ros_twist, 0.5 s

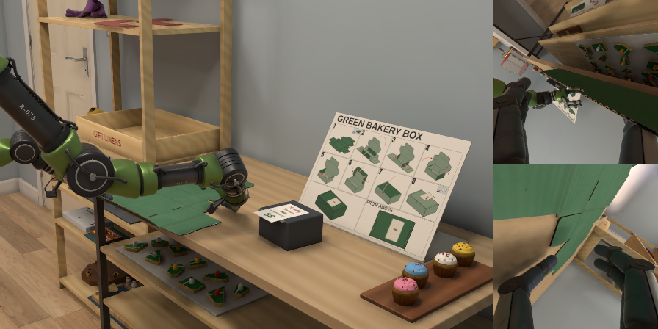R 724 -173 50, 23 91 -35, -52 42 74, 55, tips 0 -37 146, 12 35 146, -12 35 146. L 466 3 56, 49 -75 -45, 61 66 -44, 126, tips 0 75 145, 12 -73 147, -12 -74 147. Base. Camera -259 -1477 614, 62 74 -28, 77 -64 1

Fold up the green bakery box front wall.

right_twist: {linear: {x: -0.001, y: 0.000, z: 0.001}, angular: {x: 0.00, y: 0.00, z: 0.00}}
right_gripper: {position: 0.055}
right_thumb: {thumb_x: 0.000, thumb_y: 0.000, thumb_z: 0.000}
right_index: {index_x: 0.000, index_y: 0.000, index_z: 0.000}
right_middle: {middle_x: 0.000, middle_y: 0.000, middle_z: 0.000}
left_twist: {linear: {x: -0.001, y: -0.001, z: -0.016}, angular: {x: 0.00, y: 0.00, z: 0.00}}
left_gripper: {position: 0.126}
left_thumb: {thumb_x: 0.000, thumb_y: 0.000, thumb_z: 0.000}
left_index: {index_x: 0.000, index_y: 0.000, index_z: 0.000}
left_middle: {middle_x: 0.000, middle_y: 0.000, middle_z: 0.000}
cmd_vel: {linear: {x: 0.000, y: 0.000}, angular: {z: 0.000}}
